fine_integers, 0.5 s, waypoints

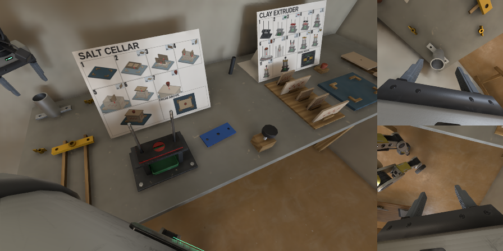R 299 -300 290, 0 0 -100, 92 -39 0, 70. L 343 675 170, 2 15 -99, -98 18 0, 80. Base. Head 20 52. Camera 110 26 510, 58 21 -79, 34 -94 0
29932,-30015,29002,-26138,-17402,-77,7013,34311,67497,17024,-19414,23205,1462,7998,0,0,0,3494,9068

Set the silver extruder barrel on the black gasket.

29949,-30015,28994,-26137,-17401,-65,7013,35405,71909,12074,-21569,21042,1901,7998,0,-1,2,3476,9062
